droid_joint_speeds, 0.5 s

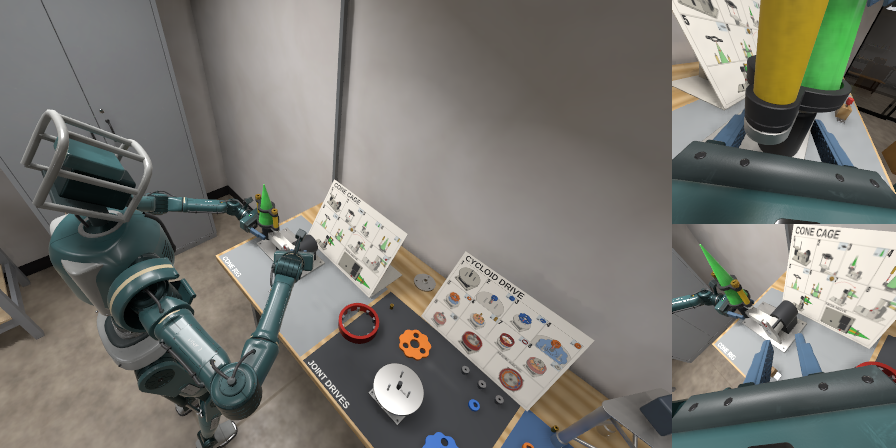R joints 101 86 -97 125 -78 39 -11, 454 -243 299, 57 58 -58, 71 -70 -1, 32. L joints 40 37 -57 69 -36 48 -101, 551 98 87, 28 -94 -17, -96 -29 0, 80. Torso joints 485. Base. Camera 34 -837 1088, 52 53 -67, 75 -66 5

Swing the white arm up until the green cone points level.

[0.00, 0.00, 0.00, 0.00, 0.00, 0.00, 0.00, 0.71, 0.00, 0.00, 0.00, 0.01, 0.00, 0.00, 0.01, 0.55, 0.000, 0.000, 0.000, 0.000]
